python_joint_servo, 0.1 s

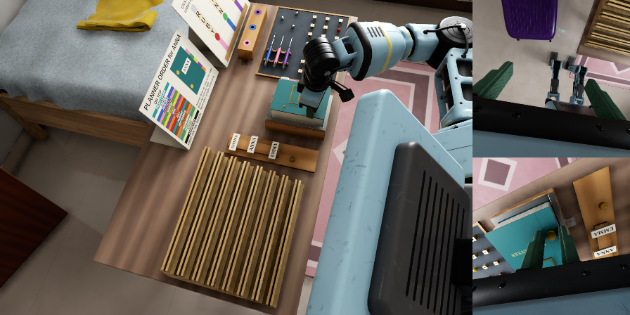R joints 70 86 -37 117 -91 94 -141, 399 -454 114, 0 2 -100, 16 99 2, 23. L joints 8 136 58 112 139 -95 56, 370 225 389, 0 0 -100, 0 -100 0, 110. Torso joints 365. Base. Camera 356 151 1036, 20 -40 -89, -95 -29 -9
right.servo_j([1.222, 1.493, -0.639, 2.038, -1.581, 1.642, -2.467])
right.gripper.move(0.023)
left.servo_j([0.141, 2.372, 1.019, 1.947, 2.421, -1.654, 0.976])
left.gripper.move(0.110)
torso.move(0.365)
base.move(0.000, 0.000, 0.000)

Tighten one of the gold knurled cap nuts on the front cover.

right.gripper.move(0.013)
